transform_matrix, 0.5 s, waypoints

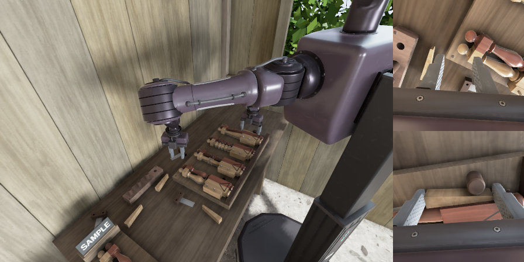R 450 -43 853, 0 1 -100, -89 -45 -1, 92. L 388 435 932, 0 0 -100, -59 -80 0, 39. Base. Camera -259 608 1546, 74 -32 -59, -43 -90 -6
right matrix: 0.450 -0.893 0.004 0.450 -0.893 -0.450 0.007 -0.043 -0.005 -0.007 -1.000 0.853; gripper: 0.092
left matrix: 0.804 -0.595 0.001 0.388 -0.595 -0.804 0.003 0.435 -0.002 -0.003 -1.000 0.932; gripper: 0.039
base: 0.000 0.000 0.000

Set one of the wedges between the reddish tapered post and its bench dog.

right matrix: 0.451 -0.892 0.004 0.445 -0.892 -0.451 0.007 -0.045 -0.005 -0.007 -1.000 0.852; gripper: 0.103
left matrix: 0.804 -0.595 0.001 0.388 -0.595 -0.804 0.003 0.435 -0.001 -0.003 -1.000 0.932
